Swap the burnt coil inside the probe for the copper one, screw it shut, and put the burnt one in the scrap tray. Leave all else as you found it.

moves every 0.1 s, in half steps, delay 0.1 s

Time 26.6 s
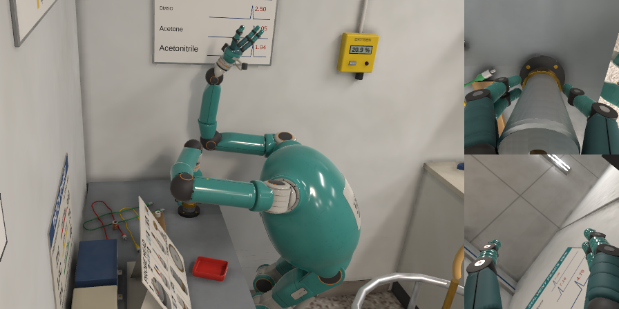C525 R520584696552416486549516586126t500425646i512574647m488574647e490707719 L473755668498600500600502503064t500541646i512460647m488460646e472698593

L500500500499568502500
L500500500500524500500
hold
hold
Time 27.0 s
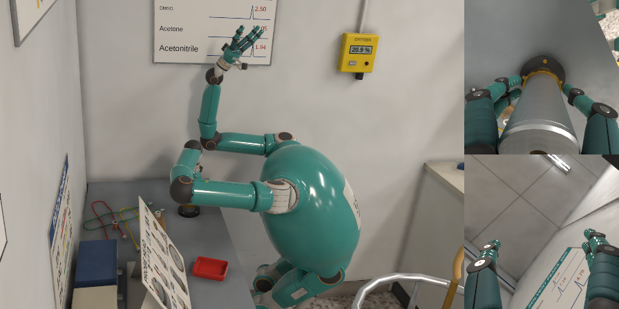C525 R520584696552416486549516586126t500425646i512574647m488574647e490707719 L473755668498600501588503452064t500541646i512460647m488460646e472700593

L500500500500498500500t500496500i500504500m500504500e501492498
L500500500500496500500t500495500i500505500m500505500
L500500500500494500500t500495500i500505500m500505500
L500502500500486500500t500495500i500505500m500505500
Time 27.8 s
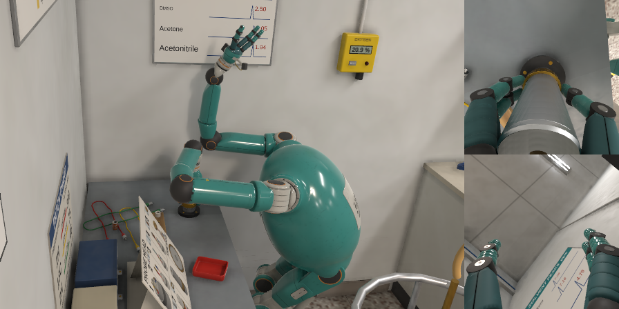C525 R520584696552416486549516586126t500425646i512574647m488574647e490707719 L473755668497600500599503490055t500538645i512467647m488466647e472699593

L500498500501382498500t500482497i500510498m500511498
L500500500501382498500i500511498m500512498
L500500500500382500500t500483496i500513497m500513497e502488504
L500498500500384500500
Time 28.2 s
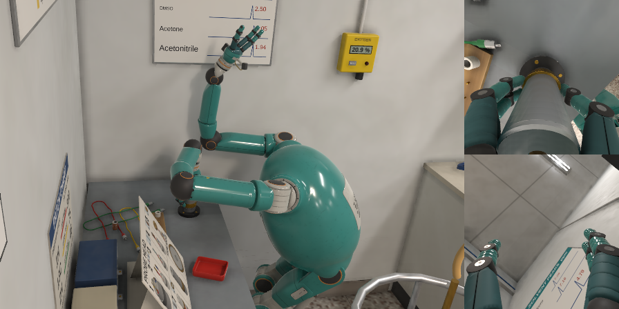C525 R520584696552416486549516586126t500425646i512574647m488574647e490707719 L473755668498600499570502571052t500535645i512467647m488467647e472697594

L500498500500384500500
L500498500500382500500m500513498e503486500
L500498500500382500500
L500498500501382498500
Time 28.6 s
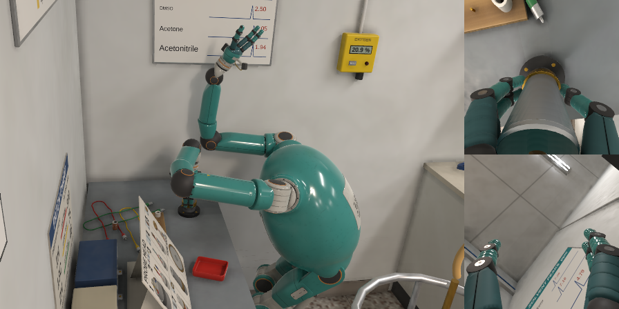C525 R520584696552416486549516586126t500425646i512574647m488574647e490707719 L473755668500600497490503599051t500535645i512467646m488467646e472694595

L500498500501382498500e505482494
L500498500500382500500
L502498501500382500500
L502500501500382500500
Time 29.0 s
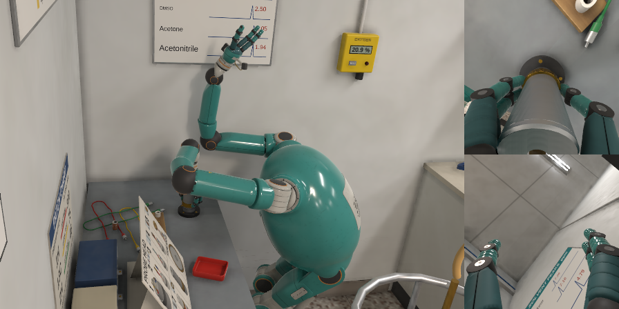C525 R520584696552416486549516586126t500425646i512574647m488574647e490707719 L473754668502600499416503555051t500535645i512467646m488467647e473691594

L500498500500382500500
L500498500500382500500e505484497
L502500501500384500500
L499498502500382500500e507478498
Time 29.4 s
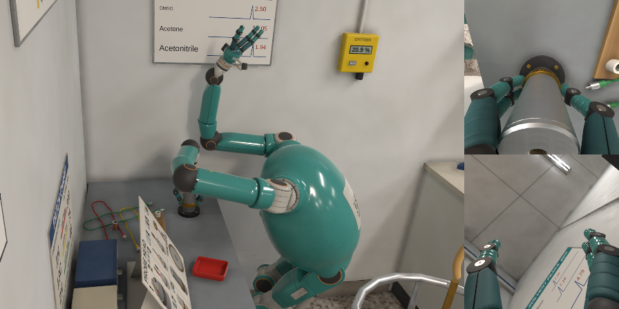C525 R520584696552416486549516586126t500425646i512574647m488574647e490707719 L473754668502600501409502459051t500535645i512467646m488467647e475687593

L499498502501382498500
L499498502500390500500
L499498502500432500500
L499500502500476500500
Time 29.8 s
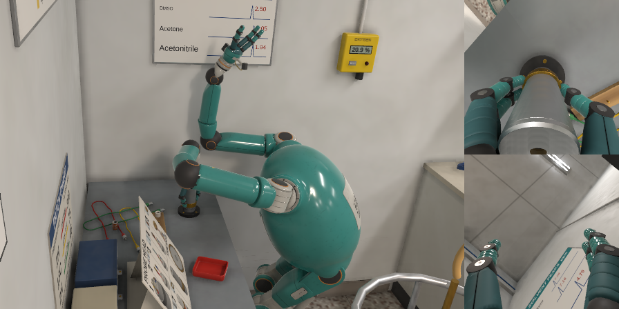C525 R520584696552416486549516586126t500425646i512574647m488574647e490707719 L473754668501600502461503408051t500535645i512467646m488467647e476684593

hold
hold
Lt500487497i500509498m500509498
L499498502502504501500t500496500i500503500m500503500
L499498502500508500500t500501500i500499500m500499500
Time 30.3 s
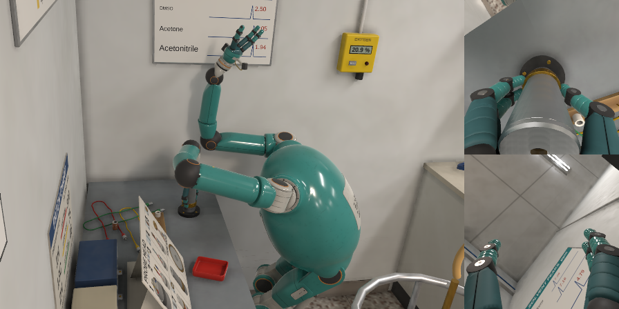C525 R520584696552416486549516586126t500425646i512574647m488574647e490707719 L473754668501600502472503404052t500536645i512467646m488467647e476684593

L499500502500516500500t500502500i500498500m500498500
L499500502500552500500t500503500i500497500m500497500
L500500500500594500500t500503500i500496500m500495500e497508500
L500500500500614500500t500504500i500495500m500495500
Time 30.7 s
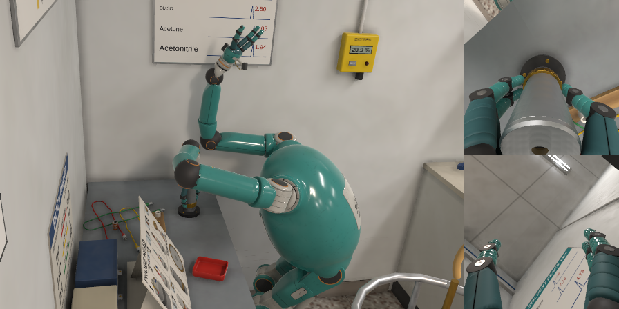C525 R520584696552416486549516586126t500425646i512574647m488574647e490707719 L473754668502600502445503416058t500539646i512465647m488465647e475685593

L500500500499616502500t500502500
L500502500499616502500
L500500500500616500500
L500500500500616500500e496512502
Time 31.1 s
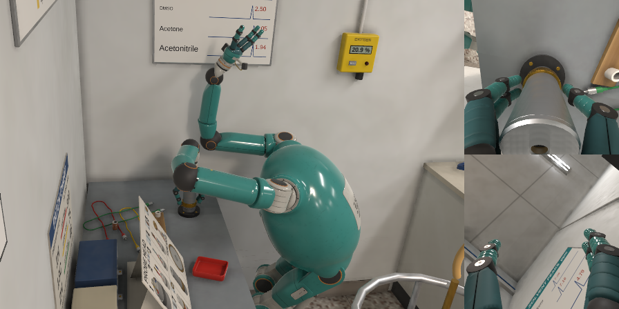C525 R520584696552416486549516586126t500425646i512574647m488574647e490707719 L473754668502600501403502478064t500542646i512461647m488461647e474688594

L500502500500616500500
L500500500500616500500
L500500500500616500500e497508503
L500500500500614503500
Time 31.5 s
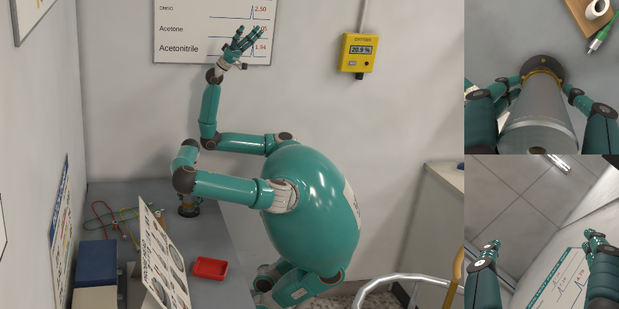C525 R520584696552416486549516586126t500425646i512574647m488574647e490707719 L473754668503600499421503561064t500542646i512461647m488461647e473692595

L500500500500616503500
L501500498500616500500
L500500500500616500500
L500500500500616500500e499506504
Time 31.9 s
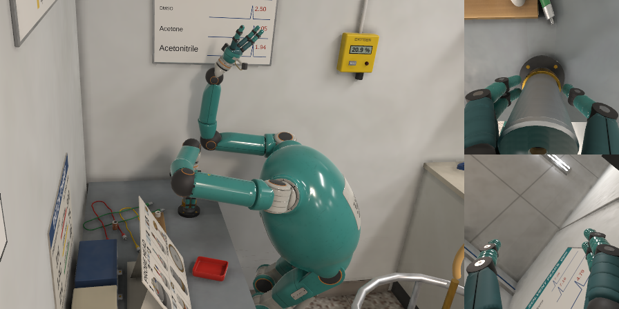C525 R520584696552416486549516586126t500425646i512574647m488574647e490707719 L473754668500600498496502600064t500542646i512461647m488461647e473694595

L502500501499616502500
L500500500500616500500
L501502498500616500500
L500500500500616500500e500508494
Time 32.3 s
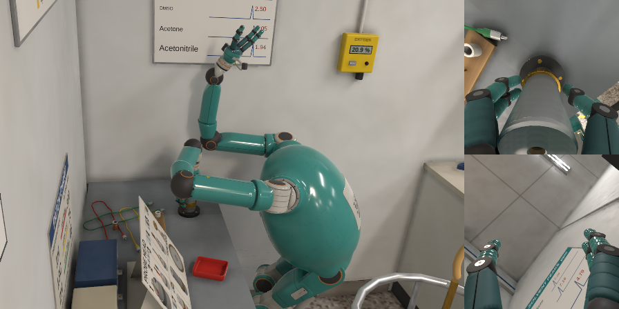C525 R520584697552416486549516586126t500425646i512574647m488574647e490707719 L473754668498600498574502567064t500542646i512461647m488461647e472697595

L500500500500616500500
L500500500500614500500
L501500498499606502500e500508494
L498500499499568502500
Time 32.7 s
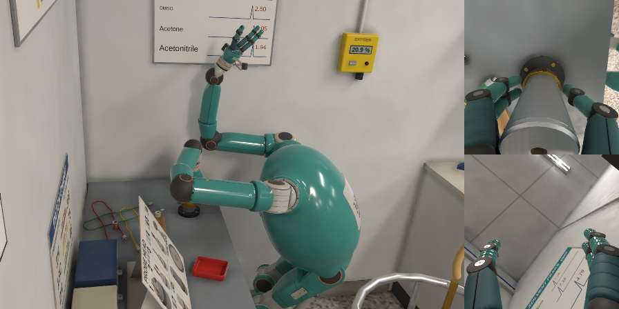C525 R520584696552416486549516586126t500425646i512574647m488574647e490707719 L473754668498600501599502487064t500542646i512461647m488460647e472699593

L498500499500524500500
L500500500
hold
Lt500496500i500504500m500504500
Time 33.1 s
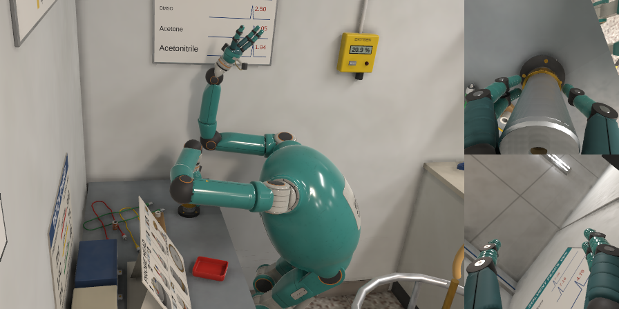C525 R520584696552416486549516586126t500425646i512574647m488574647e490707719 L473754668498600501591503458064t500542646i512461647m488461647e472700593

Lt500495500i500505500m500505500
L500500500500498500500t500495500i500505500m500505500
L500500500500494500500t500495500i500505500m500505500
L500500500500486500500t500499500i500505500m500505500
L500500500500446500500i500501500m500501500
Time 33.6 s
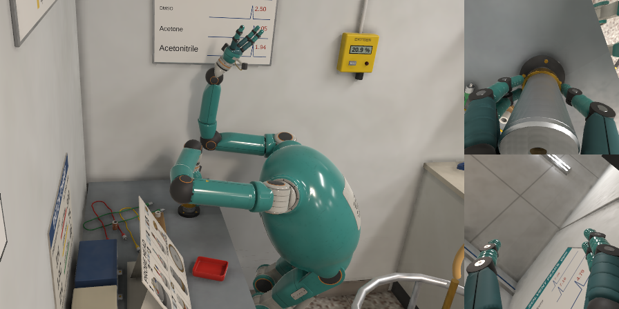C525 R520584696552416486549516586126t500425646i512574647m488574647e490707719 L473754668498600501591503460055t500537646i512465647m488465647e472700593

L500500500500406500500t500494499i500504499m500504499
L500500500500388500500t500487497i500508498m500508498e500482506
L500500500500382500500t500483496i500512497m500512497
L500498500500382500500i500511498
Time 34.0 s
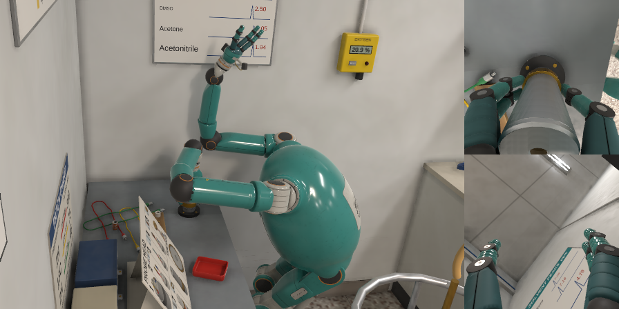C525 R520584696552416486549516586126t500425646i512574647m488574647e490707719 L473754668497600499598503518053t500536645i512467646m488466647e472698594

L499498502501382498500t500483497i500512498m500512498
L499498502500382500500
L500498500500382500500e503484500
L500498500500382500500
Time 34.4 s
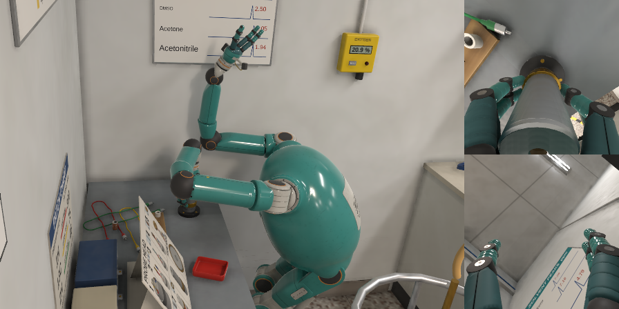C525 R520584696552416486549516586126t500425646i512574647m488574647e490707719 L473754668499600498548503588052t500536645i512467646m488467646e472696595

L500498500500384500500
L500498500500384500500
L500498500500382500500e504484498
L500498500500382500500
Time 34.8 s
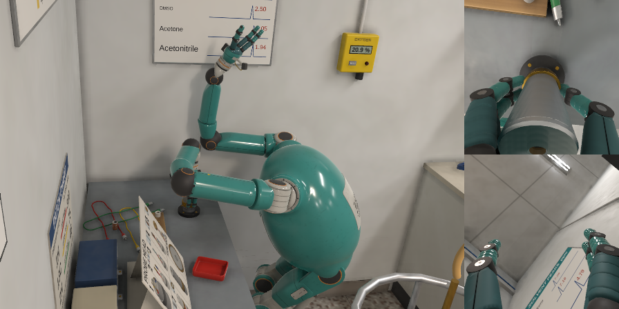C525 R520584696552416486549516586126t500425646i512574647m488574647e490707719 L473754668501600498463503593052t500535645i512467646m488467646e473693595

L500498500500382500500
L500498500500382500500
L500498500500384500500e505482497
L500498500500384500500
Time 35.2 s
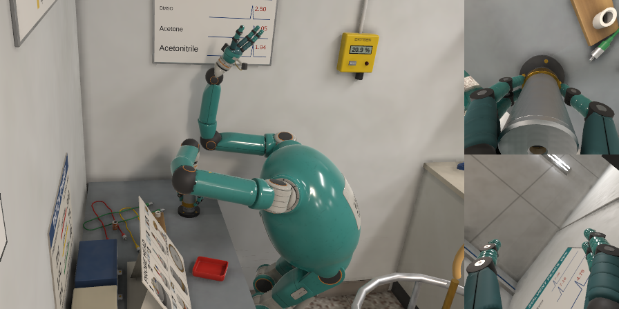C525 R520584696552416486549516586126t500425646i512574647m488574647e490707719 L473754668502600499404503529052t500535645i512467646m488467646e473691594

L500496500500382500500
L500494500501382498500
L500494500500390500500e508476497
L500498500500430500500
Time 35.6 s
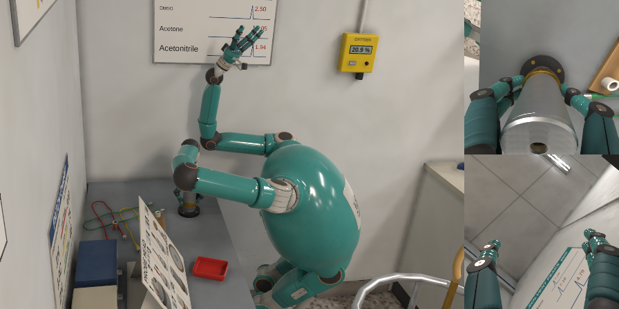C525 R520584696552416486549516586126t500425646i512574647m488574647e490707719 L473753668502600502417503445052t500535645i512467646m488467646e475687593

hold
hold
L500500500500500500500
hold
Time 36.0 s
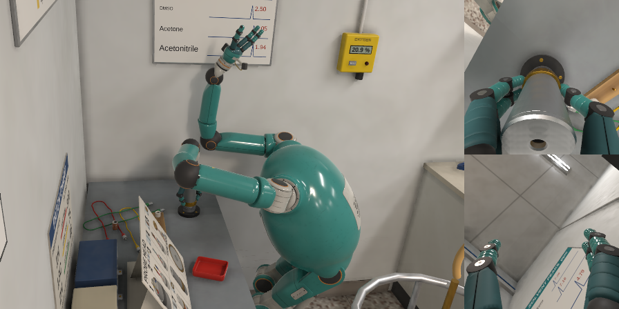C525 R520584696552416486549516586126t500425646i512574647m488574647e490707719 L473753668502600502438503422052t500535645i512467646m488466646e475685593

hold
L500502500500500500500t500488498i500509499m500510499
L500504500500498500500t500496500i500503500m500503500
Lt500501500i500499500m500499500
L500496500t500502500i500498500m500498500
L500482500500498500500t500503500i500497500m500497500
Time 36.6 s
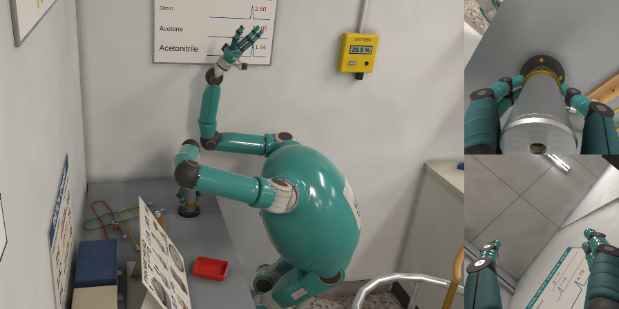C525 R520584696552416486549516586126t500425646i512574647m488574647e490707719 L473754668502600502439503421054t500537646i512466647m488466647e475685593

L500472500499496502500t500503500i500497500m500496500
L500480500499496502500i500497500
hold
Li500498500
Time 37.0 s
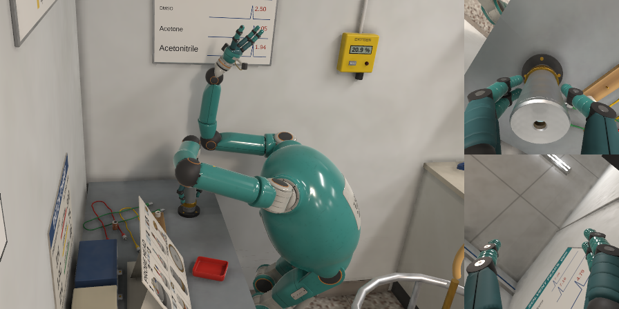C525 R520584696552416486549516586126t500425646i512574647m488574647e490707719 L473750668501600502440502420060t500540646i512463647m488462647e476683593

hold
L500500500t500496500i500504500m500504500
Lt500495500i500505500m500505500
Lt500495500i500505500m500505500
Lt500495500i500505500m500505500
Lt500495500i500505500m500505500
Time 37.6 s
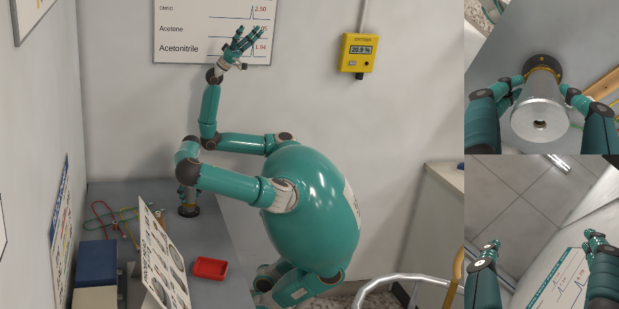C525 R520584696552416486549516586126t500425646i512574647m488574647e490707719 L473750668501600502440502420053t500536646i512466647m488466647e476683593

Lt500494500i500505500m500505500
Lt500494500i500505500m500506500
Lt500500499i500501500m500502500
Lt500491498i500506499m500506499
Lt500483495i500513497m500512497
L500498500t500476492i500518495m500517495
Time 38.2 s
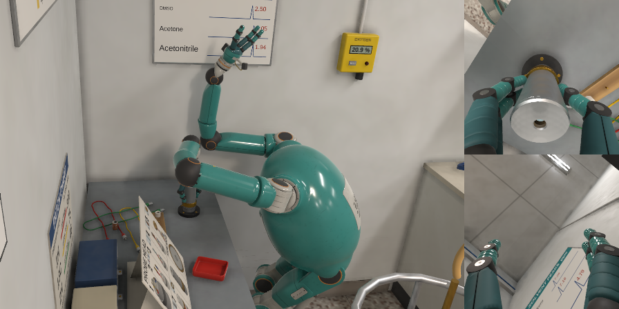C525 R520584696552416486549516586126t500425646i512574647m488574647e490707719 L473750668501600502440502420045t500532646i512470647m488470647e476683593

L500492500500494500500m500517495
L500486500500486500500t500477493i500518495m500518495
L500488500500476500500
L500492500500468500500t500478493
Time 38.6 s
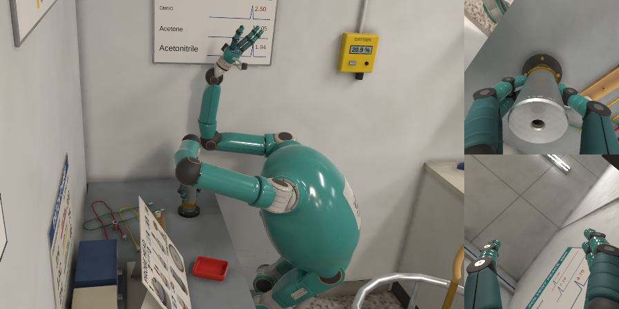C525 R520584696552416486549516586126t500425646i512574647m488574647e490707719 L473748668501600501444502417043t500530645i512470647m488471647e476682593

L500492500500464500500
L500486500500466500500
L500474500500480500500
L500460500
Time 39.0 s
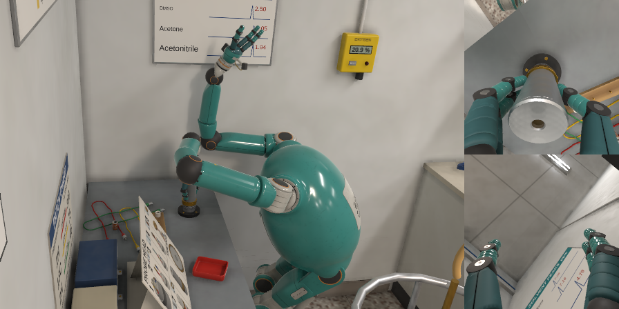C525 R520584696552416486549516586126t500425646i512574647m488574647e490707719 L473746668500600502467502406043t500530645i512470647m488471647e477680593

L500442500
L501432498
L500428500500500500500
L500432500
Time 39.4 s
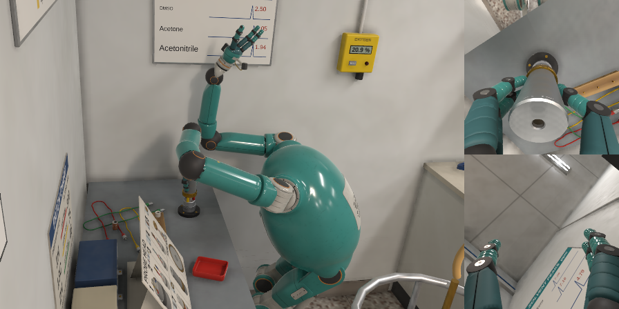C525 R520584696552416486549516586126t500425646i512574647m488574647e490707719 L473735668500600502470502405042t500530645i512470647m488471647e479676593

L502448501
L500466500
L500482500
hold
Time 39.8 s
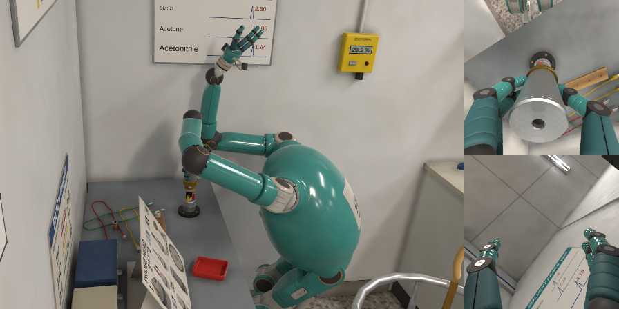C525 R520584696552416486549516586126t500425646i512574647m488574647e490707719 L473723668500600502470502405042t500530645i512470647m488471647e481671593

hold
hold
L501490490500504500500e506492490
L501482477500506500500e511490478
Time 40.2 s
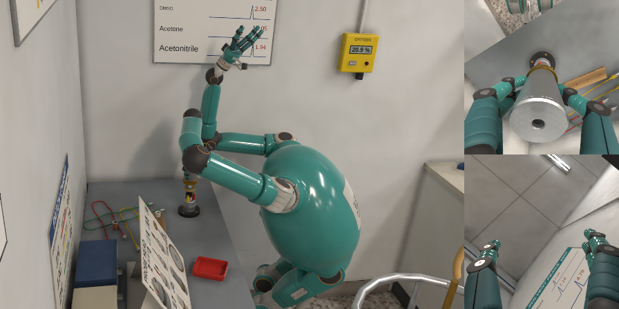C525 R520584696552416486549516586126t500425646i512574647m488574647e490707719 L473722668501600502469502405042t500530645i512470647m488471647e481671593

L504486453500506500500
L506502429500508500500
L507524419500508500500
L504544422500508500500
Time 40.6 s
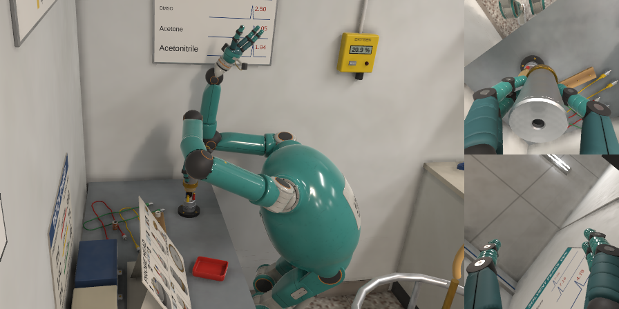C525 R520584696552416486549516586126t500425646i512574647m488574647e490707719 L474722654500600502463502407042t500530645i512470647m488471647e486672579

L504564434500508500500
L503576447498508499500
L503584460498508499500
L502588473500506500500e505530473
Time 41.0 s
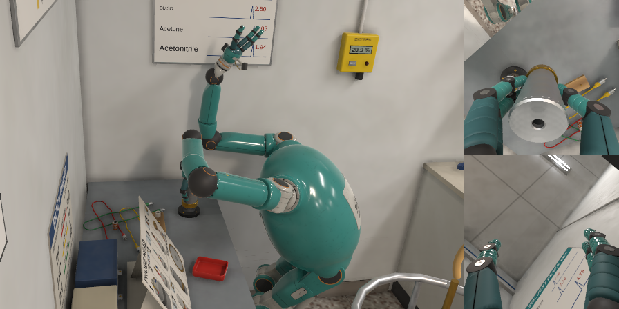C525 R520584696552416486549516586126t500425646i512574647m488574647e490707719 L475736642501600502458502409042t500530645i512470647m488471647e488679569

L502584486500506500500e499524486
L501572493500508500500
L500556497
L500540500
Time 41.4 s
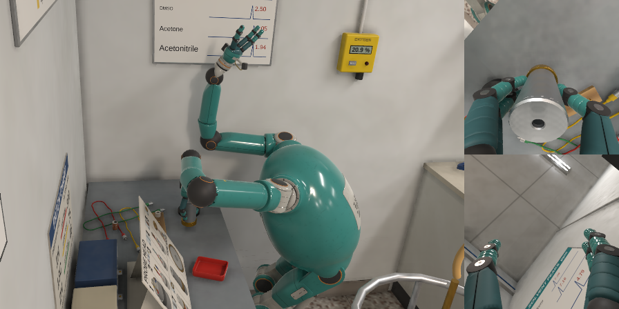C525 R520584696552416486549516586126t500425646i512574647m488574647e490707719 L475753639501600502454502411042t500530645i512470647m488471647e488685565

L499530502
L500522500
L500512500
hold
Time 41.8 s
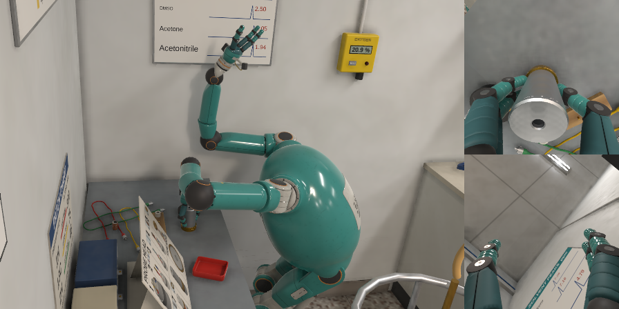C525 R520584696552416486549516586126t500425646i512574647m488574647e490707719 L475760639501600502454502411042t500530645i512470646m488471647e487688566

hold
L500502500500502500500t500489497i500509498m500509498
Lt500499500i500501500m500501500
L500500500t500501500i500499500m500499500
L500494500t500502500i500497500m500497500
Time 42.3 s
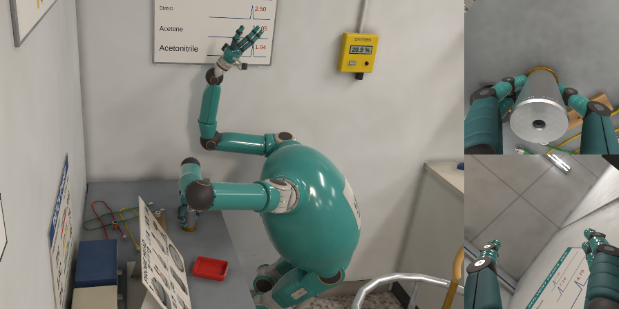C525 R520584696552416486549516586126t500425646i512574647m488574647e490707719 L475760639501600502453502412045t500531645i512470647m488470647e487688566

L500472500t500503500i500496500m500496500
L500446500t500506500i500494500m500493500
L500418500m500495500
L499400504i500497500e515458505
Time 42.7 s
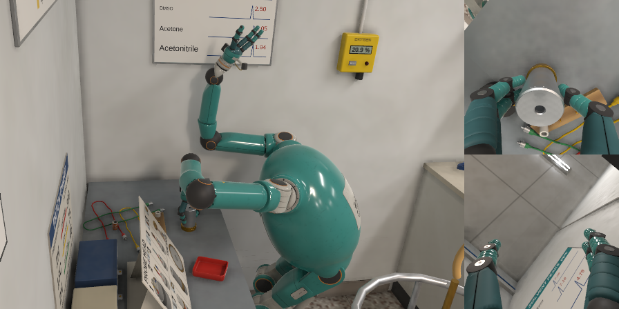C525 R520584696552416486549516586126t500425646i512574647m488574647e490707719 L475754639501600502453502412052t500535645i512466647m488466647e488686565

L499412528t500501500
L497436556
L494458574
L493470584
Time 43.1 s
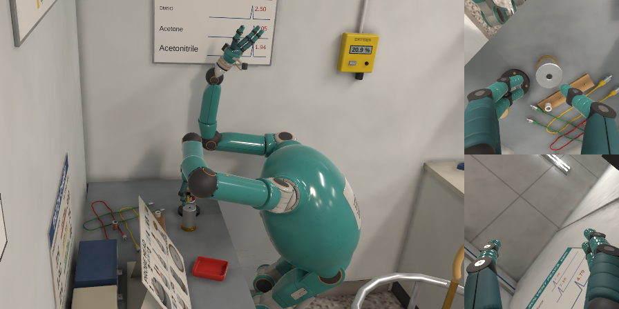C525 R520584696552416486549516586126t500425646i512574647m488574647e490707719 L474735646501600502453502412058t500538645i512463647m488463647e487678571

L495478583
L496484575
L496490557
L497494537502498501500
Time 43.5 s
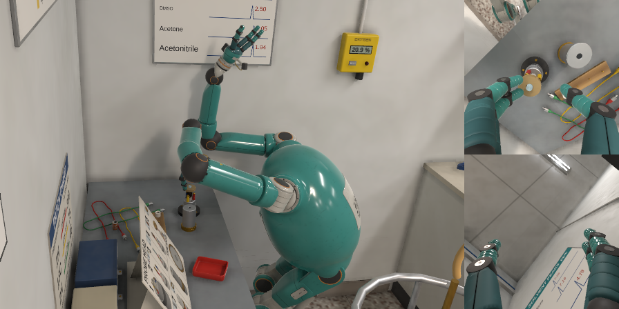C525 R520584696552416486549516586126t500425646i512574647m488574647e490707719 L473730663501600501453502412058t500538645i512463647m488463647e481675588

L498496517
hold
L498500499500500500500
hold
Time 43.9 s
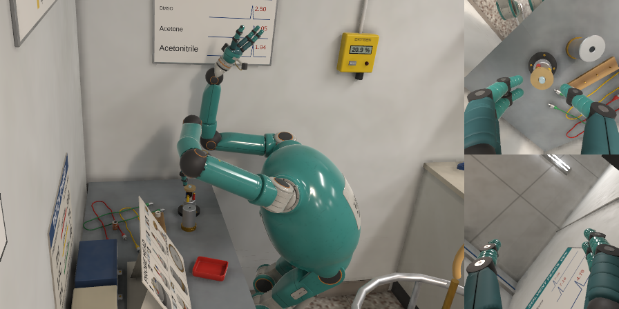C525 R520584696552416486549516586126t500425646i512574647m488574647e490707719 L473729668501600502454502411058t500538645i512463647m488463647e480674593

L500502500
L500508500t500496500i500503500m500503500
L500516500t500498500i500502500m500502500
L500526500t500495500i500504500m500504500
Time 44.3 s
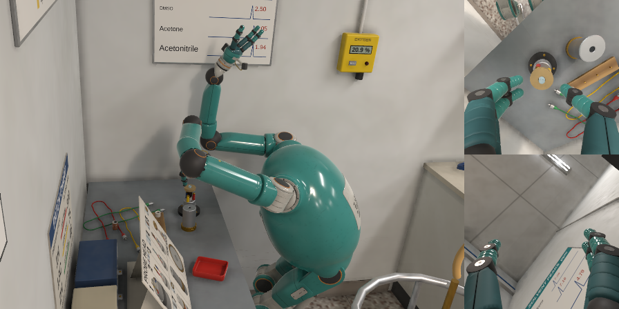C525 R520584696552416486549516586126t500425646i512574647m488574647e490707719 L473730668501600502454502411057t500537645i512464647m488464647e479675593

L500534500t500499500i500501500m500501500e497508497
L500532500
L500520500t500501500
L500510500t500501500
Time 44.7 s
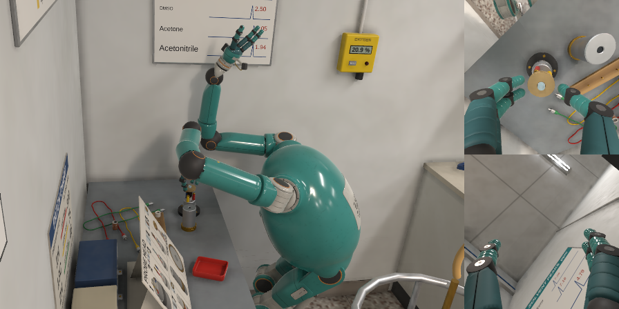C525 R520584696552416486549516586126t500425646i512574647m488574647e490707719 L473736668501600502454502411051t500534645i512466647m488466647e479677593

hold
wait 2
Lt500495500i500505500m500505500
hold
Lt500495500i500505500m500505500
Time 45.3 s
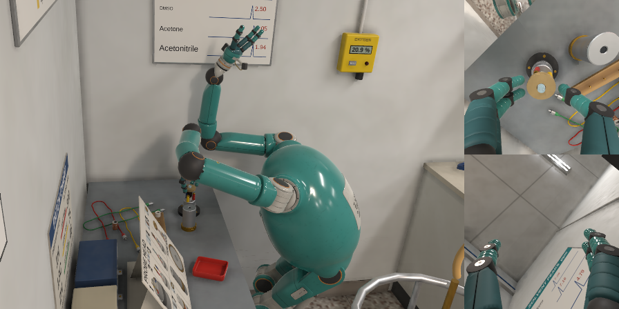C525 R520584696552416486549516586126t500425646i512574647m488574647e490707719 L473737668501600502454502411051t500534645i512466647m488466647e478677593

Lt500495500i500505500m500505500
Lt500495500i500505500m500505500
Lt500501500i500501500m500505500
Lt500498499i500502499m500502499
Lt500493498i500505499m500504499
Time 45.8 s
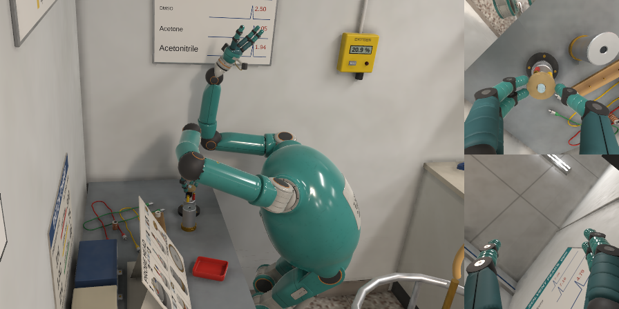C525 R520584696552416486549516586126t500425646i512574647m488574647e490707719 L473737668501600502454502411041t500530646i512471647m488473647e478677593

Lt500488497i500507498m500506498
Lt500487497i500508498m500507498
L500496500i500509498m500508498
L500490500
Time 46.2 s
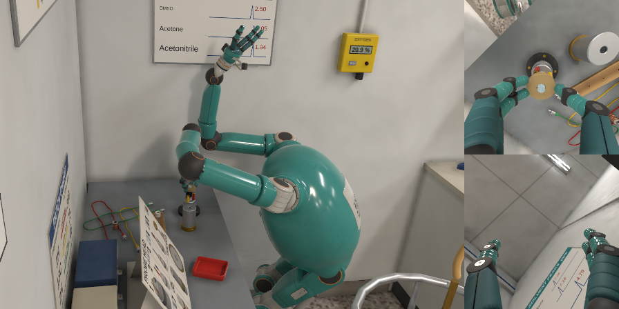C525 R520584696552416486549516586126t500425646i512574647m488574647e490707719 L473737668501600502454502411039t500528645i512472646m488473647e478677593

L500480500
L500470500
L500468500
L500472500
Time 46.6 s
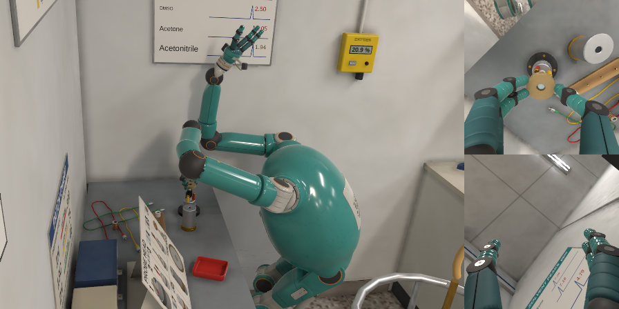C525 R520584696552416486549516586126t500425646i512574647m488574647e490707719 L473733668501600502454502411038t500528645i512472646m488473647e479676593

L500482500
L500492500
hold
hold
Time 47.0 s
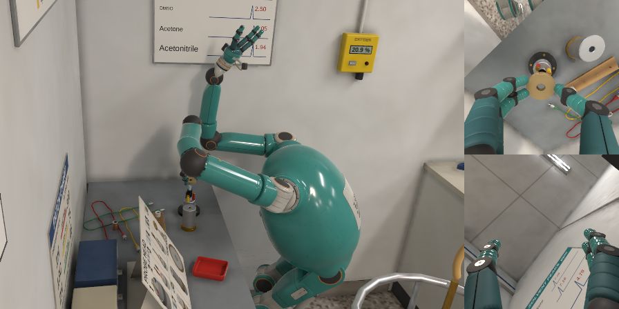C525 R520584696552416486549516586126t500425646i512574647m488574647e490707719 L473729668501600502454502411038t500528645i512472646m488473647e480674593

L507490495500546500500
L518482489499590502500
L540486479499606502500e503504481
L561500469499608502500
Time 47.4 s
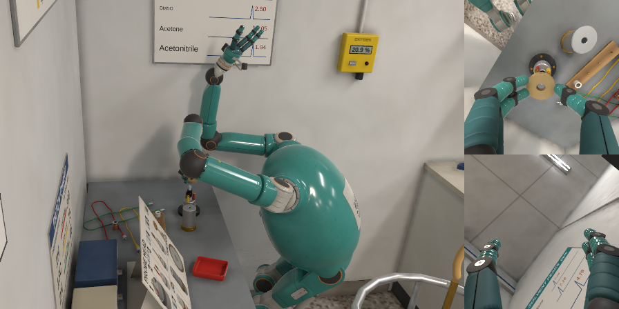C525 R520584696552416486549516586126t500425646i512574647m488574647e490707719 L474727667501600501427501431038t500528645i512472646m488473647e480675592

L570524465499608502500
L567546465500606500500
L555564470498606499500
L544578477498606499500e488544490
